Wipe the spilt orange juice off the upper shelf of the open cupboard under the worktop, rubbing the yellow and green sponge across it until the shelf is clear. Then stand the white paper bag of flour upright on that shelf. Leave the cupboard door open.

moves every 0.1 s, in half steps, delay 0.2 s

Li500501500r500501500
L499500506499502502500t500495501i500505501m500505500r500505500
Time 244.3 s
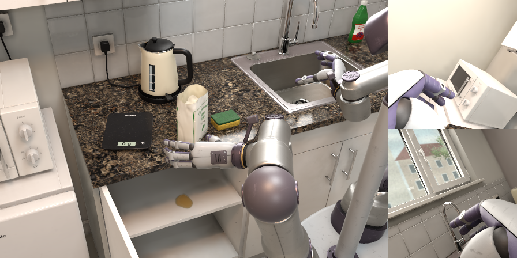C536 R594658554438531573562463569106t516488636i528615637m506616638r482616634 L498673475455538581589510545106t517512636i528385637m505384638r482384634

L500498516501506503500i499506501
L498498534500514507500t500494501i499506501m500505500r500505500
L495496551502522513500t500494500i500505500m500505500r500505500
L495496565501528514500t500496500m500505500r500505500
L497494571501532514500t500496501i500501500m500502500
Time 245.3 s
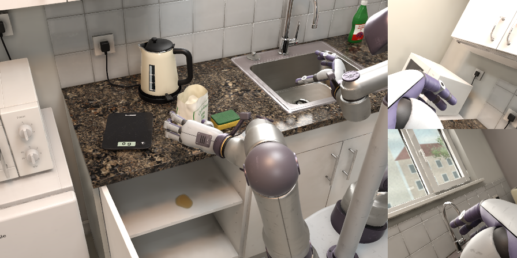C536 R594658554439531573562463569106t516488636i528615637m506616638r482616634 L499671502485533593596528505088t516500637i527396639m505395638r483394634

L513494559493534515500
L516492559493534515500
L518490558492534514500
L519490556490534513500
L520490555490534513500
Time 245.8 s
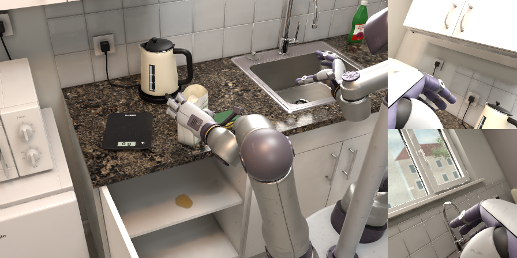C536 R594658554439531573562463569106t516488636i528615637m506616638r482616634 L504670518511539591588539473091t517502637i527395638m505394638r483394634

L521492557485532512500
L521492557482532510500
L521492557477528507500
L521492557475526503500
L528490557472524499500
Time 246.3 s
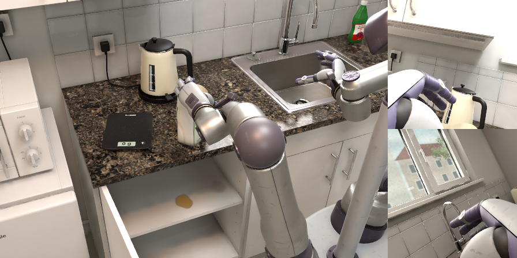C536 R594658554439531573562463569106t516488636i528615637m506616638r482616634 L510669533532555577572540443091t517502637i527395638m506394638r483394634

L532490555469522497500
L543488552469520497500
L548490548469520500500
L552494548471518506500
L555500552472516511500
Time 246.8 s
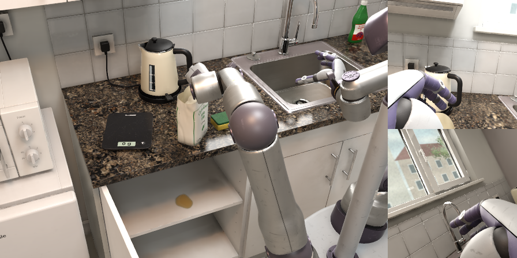C536 R594658554439531573563463569106t516488636i528615637m506616638r482616634 L521667546546573551557519420091t517502637i527395638m505394638r483394634

L551508555472512518500
L544516555475508525500
L536524552481504531500
L530530554485502533500
L525538551486500534500
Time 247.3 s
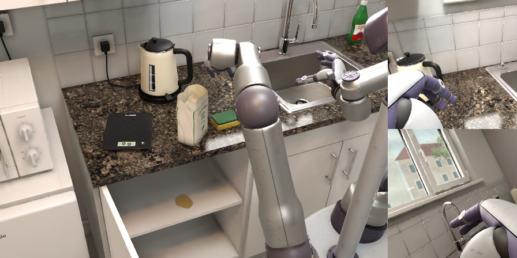C536 R594658554439531573563463569106t516488636i528615637m506616638r482616634 L533671559534590526546508412091t517502637i527395638m506394638r483394634

L520546548488498535500
L518554544490496536500
L514562539490496536500
L510568534490496536500
L506572529490496536500
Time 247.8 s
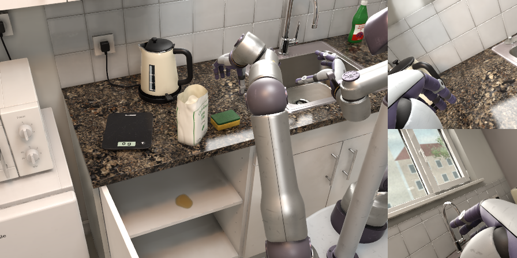C536 R594658554439531573563463569106t516488636i528615637m506616638r482616634 L537685571502599515545512412091t517502637i527395638m506394638r483394634

L502570524493496535500
L498564518495496532500
L497550512496496526500
L499532509497498517500
L500516504499500509500
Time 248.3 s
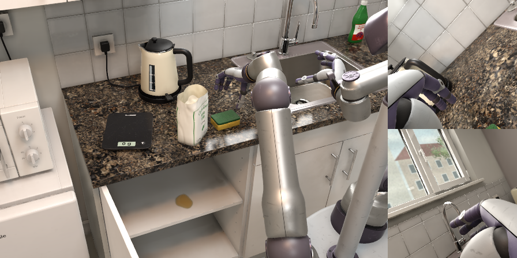C536 R594658554439531573563463569106t516488636i528615637m505616638r482616634 L536702576472596507544520412091t517502637i527395638m506394638r483394634

hold
L498502499
hold
hold
L501506498
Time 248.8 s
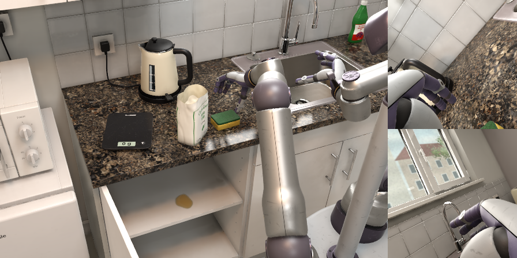C536 R594658554439531573562463569106t516488636i528615637m506616638r482616634 L536704577468594507543521412091t517502637i527395638m505394638r483394634

L501516494500502500500
L499532490
L494548487500504500500
L491558492
L487554499m500501500
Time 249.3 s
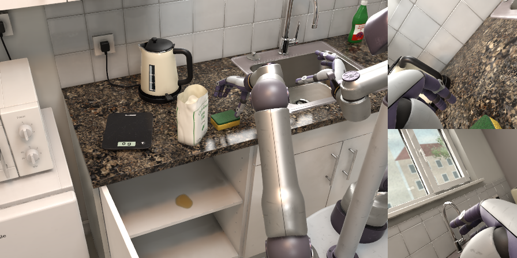C536 R594658554439531573562463569106t516488636i528615637m505616638r482616634 L536710575468594508541521411091t517502637i527395638m505394638r483394634

L487546502t500496500i500504500m500505500r500505500
L490534501
L493518503t500496500i500504500m500505500r500505500
L497508501t500499500i500499500m500501500r500503500
Lt500492500i500504500m500503500
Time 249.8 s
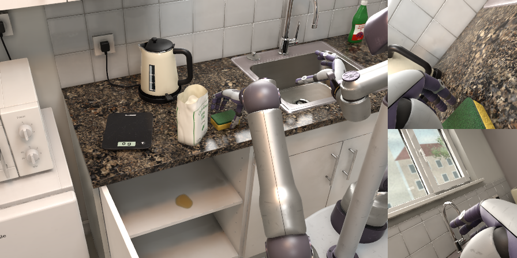C536 R594658554439531573562463569106t516488636i528615637m506616638r482616634 L533721575468594508541521411083t517499637i527399638m505399638r484398634

L500500500t500498500i500502500m500501500
Lt500494500i500503500m500502500
L500502500t500502500m500500499
L500506500m500500499
L500510500m500499500
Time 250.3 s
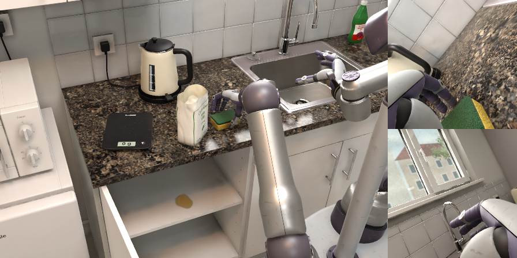C536 R594658554439531573562463569106t516488636i528615637m506616638r482616634 L533721575468594508541521411076t517494637i527401638m506401638r484400634

L500500500m500500501
Lt500502500
hold
hold
hold
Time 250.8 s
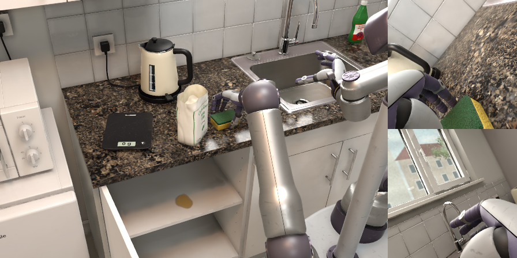C536 R594658554439531573562463569106t516488636i528615637m506616638r482616634 L533722575468594508541521411078t516496637i527401638m505401638r484400634

hold
Lm500501500r500501500
Lt500495500i499506500m500507500r501507500
Lt500490500i499511500m500512500r501512500
Lt500490500i499511500m500512500r501512500
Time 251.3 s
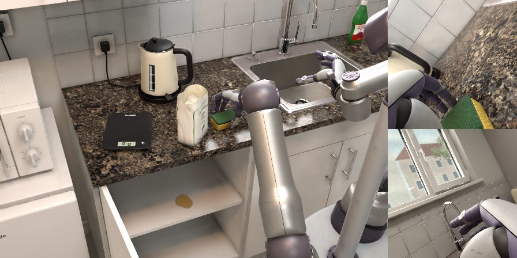C536 R594658554439531573562463569106t516488636i528615637m506616638r482616634 L533722575468594508541521411077t516496637i527402638m505402638r484402634

Lt500490500i499511500m500512500r501512500
Lt500491500i499511500m500507500r501510500
Lt500490500i499505500m500506500r500505500
Lt500501499i499506499m500506499r500504500
Lt500497499m500504499r501506500
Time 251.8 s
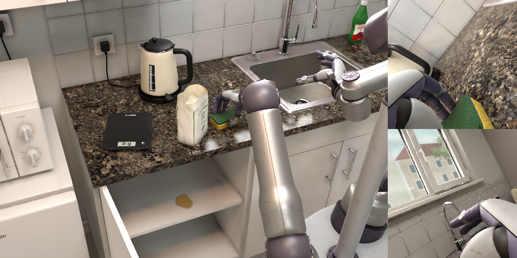C536 R594658554439531573562463569106t516488636i528615637m506616638r482616634 L533722575468594508541521411052t516485637i525416639m505416639r485418634

Lt501490499i499509499m500505499
Lt501481498i499511498m500506498
Lt501482498r500503500
L500500500t501483497i499510498m500507498r500504500
Li499510499r500505500
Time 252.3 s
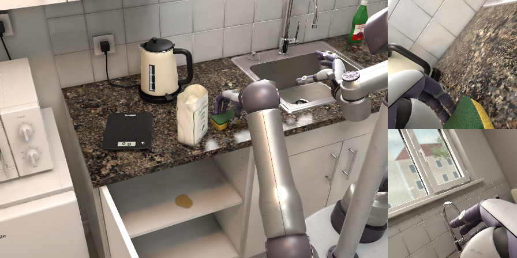C536 R594658554439531573562463569106t516488636i528615637m505616638r482616634 L533722575468594508541521411042t517480637i525422637m505421637r486423634

Lt501487498m500506500r500505499
Lr500505499
Lt500490499m500505500r500505499
Lt500494499i500506499r500505500
L502492497t500496500i500504500r500505500
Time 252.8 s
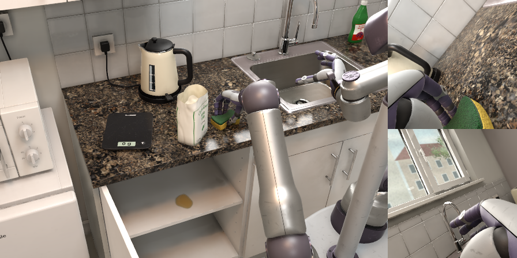C536 R594658554439531573562463569106t516488636i528615637m505616638r482616634 L533721575468594508541521411034t517476636i525426638m506425638r486427634

L506482490502500501500t500497500
L517466473504498500500t500496500
L531450453506496501500t500495500i500504499m500503500r500503499
L539452432504496500500
L543466414502496501500t500494499
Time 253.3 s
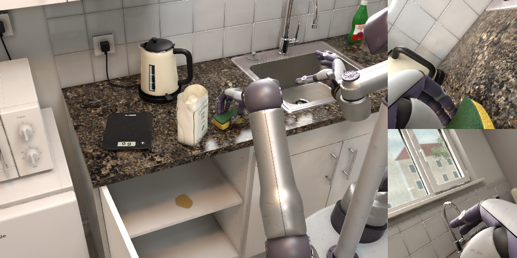C536 R594658554439531573562463569106t516488636i528615637m505616638r482616634 L536714570467594510542524412039t517481637i525426639m506426638r487431634

L542486404497494501500r500502500
L540506400496494500500
L533524400493494500500
L527538402490494501500
L519554411488492500500t500493499
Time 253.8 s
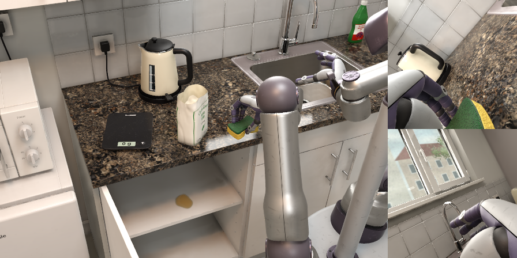C536 R594658554438531573562463569106t516488636i528615637m505616638r482616634 L547712544466594508545524414040t517483637i525426638m506427639r487432634

L510568419486492501500i500503499
L500584432483492501500
L491594445482490503500
L485602463480490502500t500493500
L480604476481490500500
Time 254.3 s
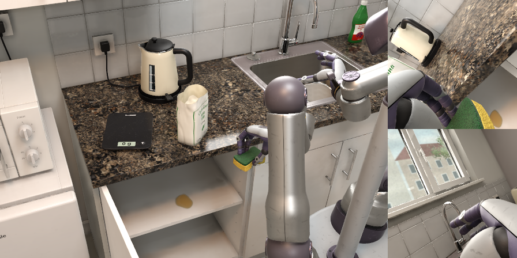C536 R594658554439531573562463569106t516488636i528615637m506616638r482616634 L548731523464593494552514416041t517483637i525425638m506427639r487432634

L473604491484490500500m500502499
L467604503488490500500
L461600518491490499500
L456596529494492499500
L451588538498492499500
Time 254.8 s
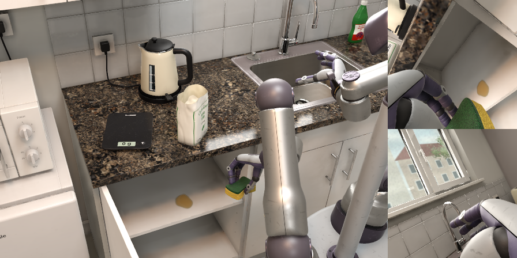C536 R594658554439531573562463569106t516488636i528615637m506616638r482616634 L540760521466591478560503420042t516484637i525425638m506426638r487432634

L447584545500494500500
L446580549503496499500
L444578553504496500500
L443576554506496501500
L442576556509496501500
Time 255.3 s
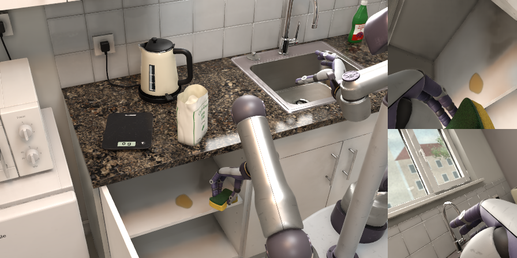C536 R594658554439531573562463569106t516488636i528615637m506616638r482616634 L526783533468591475564502424042t516484637i525425638m505426638r487432634

L444574557511496502500
L446574558511498502500
L447572559512498503500
L448568558514498504500
L454558552513498506500
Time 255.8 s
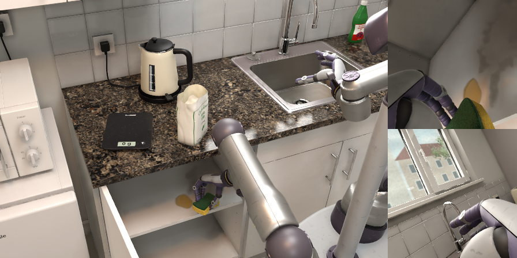C536 R594658554439531573562463569106t516488636i528615637m505616638r482616634 L512804548467593480567508427042t516484637i525425638m506426638r487432634

L464546544511500505500
L476530532510500504500
L485518521
L493506512503500502500
hold
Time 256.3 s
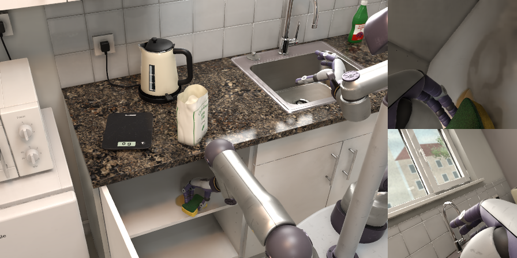C536 R594658554439531573562463569106t516488636i528615637m505616638r482616634 L503815558465593487568516428042t516484637i525425638m506426638r487432634

hold
hold
hold
L499500502
L486506527
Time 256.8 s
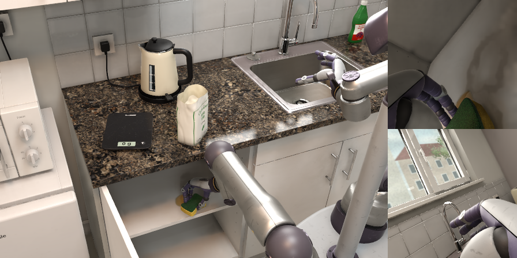C536 R594658554439531573562463569106t516488636i528615637m505616638r482616634 L503816559464593488568517429042t516484637i525425638m505426638r487432634

L468514560
L452512574502496501500
L442504572502490501500
L438502567
L439502566
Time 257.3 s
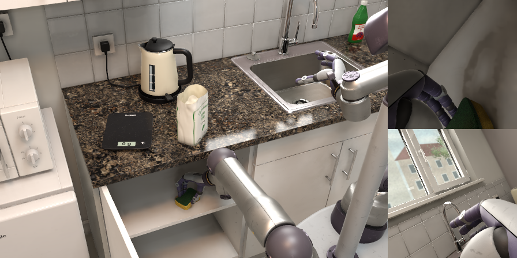C536 R594658554439531573563463569106t516488636i528615637m506616638r482616634 L493818573465593487571517431042t516484638i525425638m505426638r487432634

L474502527502508501500
L526502473501520503500
L555504440502526501500
L565504432501528498500
L559506423499524497500
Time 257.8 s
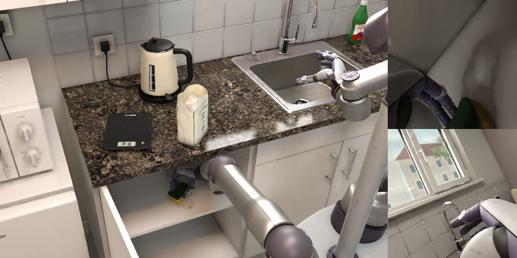C536 R594658554438531573562463569106t516488636i528615637m505616638r482616634 L492818574463592491562518424042t516484638i525425638m506426638r487432634

L550506418498518499500
L508504453498514499500
L456506503498514499500
L426506541498512499500
L427504558498512499500
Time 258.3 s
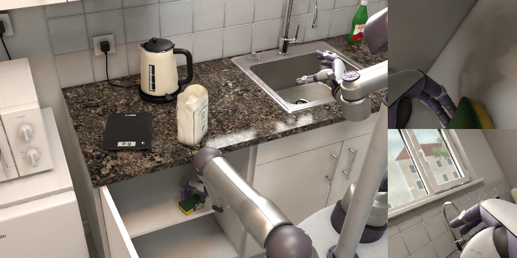C536 R594658554438531573562463569106t516488636i528615637m505616638r482616634 L497818562462592498548518414042t517484638i525425638m505426638r487432634

L433502564500510500500
L435502564
L474502527
L526502473
L557504441
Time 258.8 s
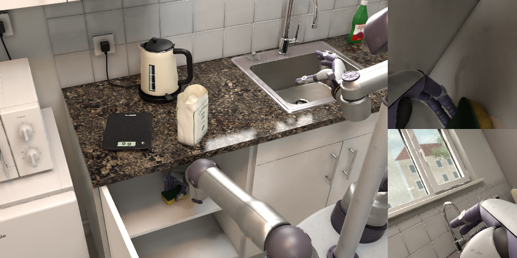C536 R594658554439531573562463569106t516488636i528615637m505616638r482616634 L482818576462593500542517411041t516484638i525425638m506426638r487432634

L568504431
L574504437
L580506446
L549506488
L500504542
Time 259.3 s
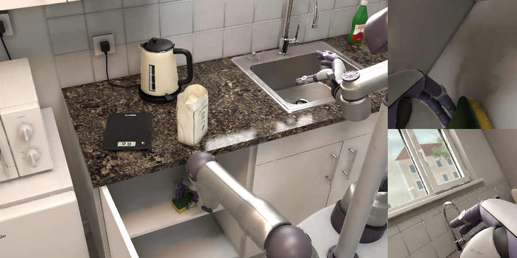C536 R594658554439531573562463569106t516488636i528615637m506616638r482616634 L499819561461592501542518411042t516484638i525425638m505426638r487432634

L464504570
L446502570
L437502565
L436502562
L474502527
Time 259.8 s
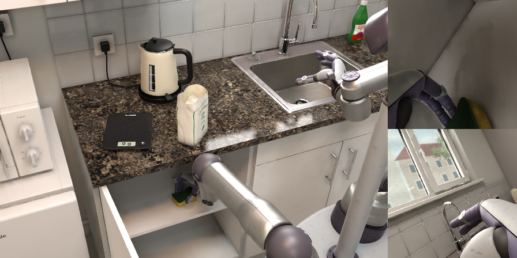C536 R595658554439531573563463569106t516488636i528615637m505616638r482616634 L490819576462593499542517411042t516484637i525426638m506426638r487432634

L526502473
L557502441
L567504433
L562504425
L553506417
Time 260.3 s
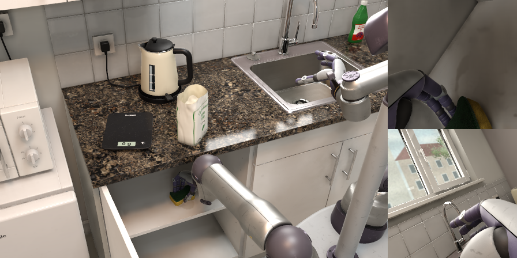C536 R594658554439531573562463569106t516488636i528615637m506616638r482616634 L495819571462592500542518411042t516484638i525425638m506426638r487432634

L510504452
L458504503
L431504540
L430504558
L434502563
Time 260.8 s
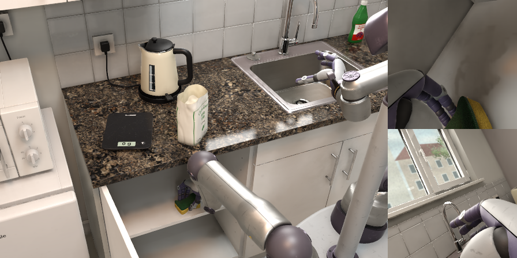C536 R594658554439531573562463569106t516488636i528615637m505616638r482616634 L493819565462592500542517411042t516484637i525426638m506426638r487432634

L436502562
L473502525
L525502475
L557502441
L568504431
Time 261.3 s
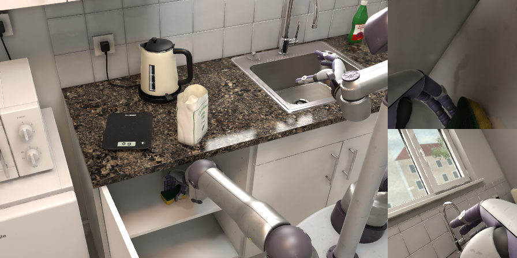C536 R594658554439531573562463569106t516488636i528615637m505616638r482616634 L484819574462592500542517411042t516484637i525425638m505426638r487432634

L574504437
L582504447
L562504463
L530504481
hold
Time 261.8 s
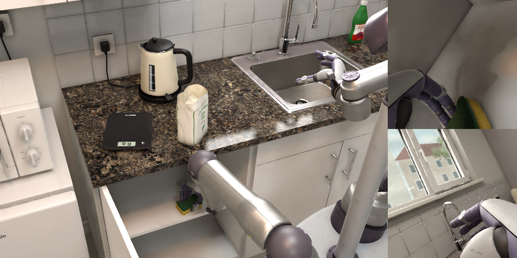C536 R595658554439531573562463569106t516488636i528615637m505616638r482616634 L501819560461592501542518411041t516483637i525425638m506426638r487432634

hold
L504504498
L494504522
L478502555
L461502572
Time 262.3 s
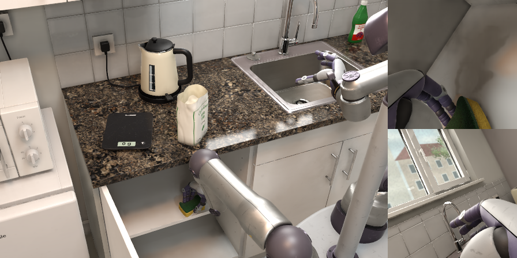C536 R594658554439531573562463569106t516488636i528615637m506616638r482616634 L501819561462592500542517411042t515484637i525425638m505426638r487432634

L445502572
L438500567
L435500564
L474502524
L526502473
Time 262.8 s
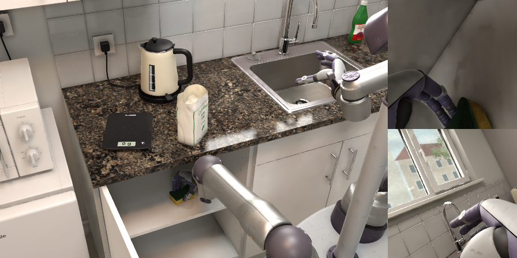C536 R595658554439531573563463569106t516488636i528615637m506616638r482616634 L488819579462593499542516411042t516484637i525426638m505426638r487432634

L558502444
L567502433
L560504424
L552504419
L511504451
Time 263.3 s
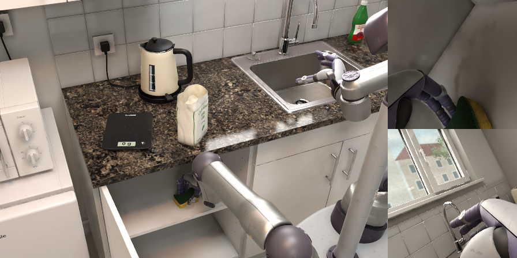C536 R594658554439531573562463569106t516488636i528615637m505616638r482616634 L499819567461592501542518411041t516483638i525425638m505426638r487432634

L458504503
L431504540
L430502558
L434502563
L435502564
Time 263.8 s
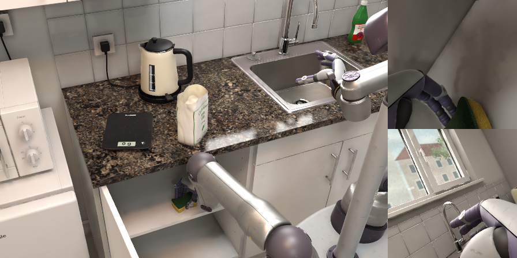C536 R595658554439531573562463569106t516488636i528615637m505616638r482616634 L490819568462593499542517411042t516484637i525426638m505426638r487432634

L474500527
L526500473
L557502441
L567504433
L573504439
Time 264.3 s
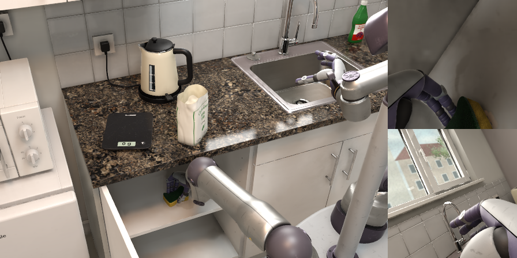C536 R594658554439531573562463569106t516488636i528615637m505616638r482616634 L488819570462592500542518411042t516484637i525425638m505426638r487432634

L581504449
L551502489
L500504542
L463502569
L445502572
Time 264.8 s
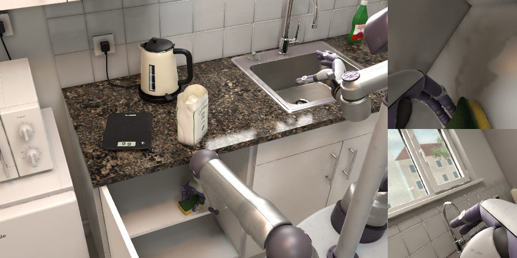C536 R594658554439531573562463569106t516488636i528615637m505616638r482616634 L500819565462592500542517411042t515484637i525426638m505426638r487432634

L438500567
L437500565
L473500525
L524502472
L557502441
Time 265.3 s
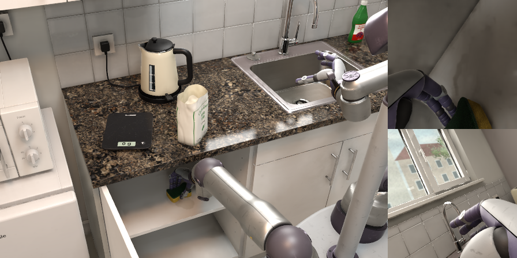C536 R594658554439531573562463569106t516488636i528615637m505616638r482616634 L487819580462593499543517411042t516484637i525426638m506426638r487432634

L567502433
L562502425
L552504419
L510504452
L457502504
